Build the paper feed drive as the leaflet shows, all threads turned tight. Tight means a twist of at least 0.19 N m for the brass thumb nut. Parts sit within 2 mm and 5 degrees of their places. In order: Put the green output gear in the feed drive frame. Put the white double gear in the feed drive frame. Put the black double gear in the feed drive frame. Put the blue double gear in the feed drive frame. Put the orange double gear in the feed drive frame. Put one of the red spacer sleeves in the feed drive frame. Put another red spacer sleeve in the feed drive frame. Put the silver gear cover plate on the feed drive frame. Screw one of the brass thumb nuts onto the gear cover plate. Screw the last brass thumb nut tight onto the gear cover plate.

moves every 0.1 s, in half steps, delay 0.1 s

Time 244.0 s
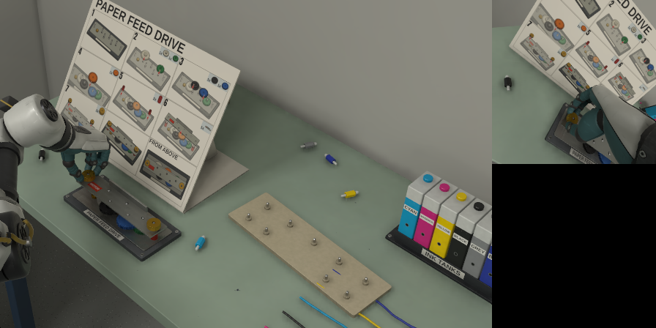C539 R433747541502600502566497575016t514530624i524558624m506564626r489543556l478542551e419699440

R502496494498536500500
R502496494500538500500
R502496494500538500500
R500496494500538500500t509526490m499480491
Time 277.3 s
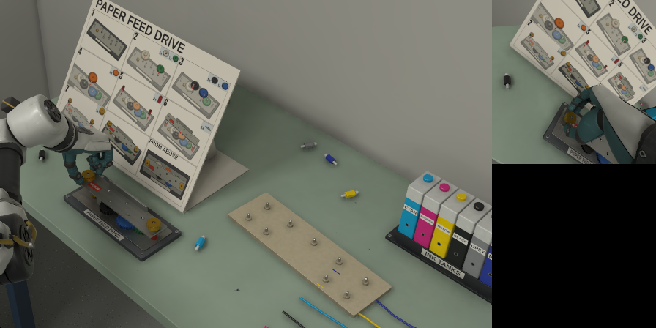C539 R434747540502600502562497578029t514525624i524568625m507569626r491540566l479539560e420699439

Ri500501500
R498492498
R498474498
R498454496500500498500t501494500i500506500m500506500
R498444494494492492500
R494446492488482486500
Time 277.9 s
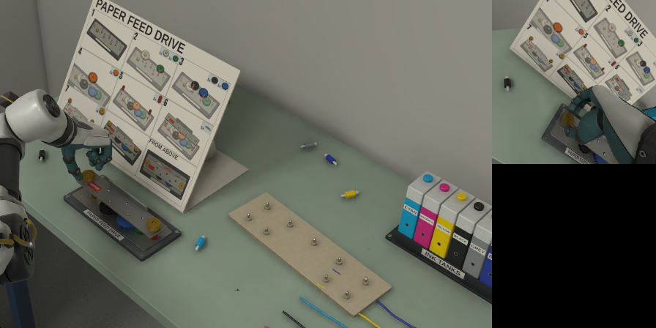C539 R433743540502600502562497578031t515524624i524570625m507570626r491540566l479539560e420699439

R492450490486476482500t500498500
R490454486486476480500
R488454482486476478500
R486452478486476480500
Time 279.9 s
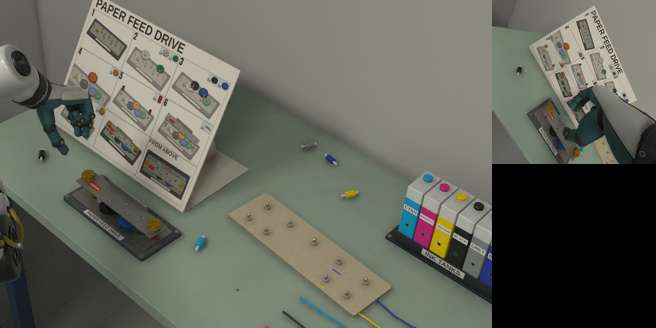C539 R430719531524596490540500592041t515519624i524575625m507574626r491540566l479539560e416699439

hold
hold
hold
hold
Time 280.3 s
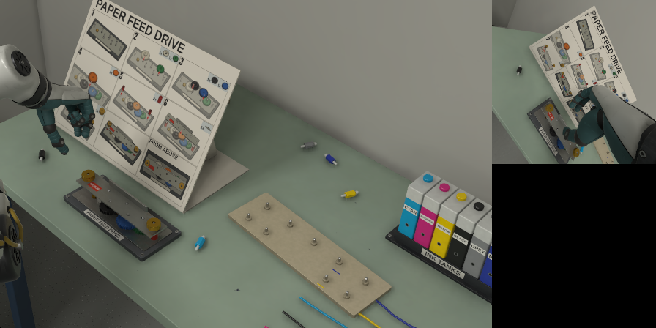C539 R430719531524596490540500592041t515519624i524575625m507574626r491540566l479539560e416699439

done
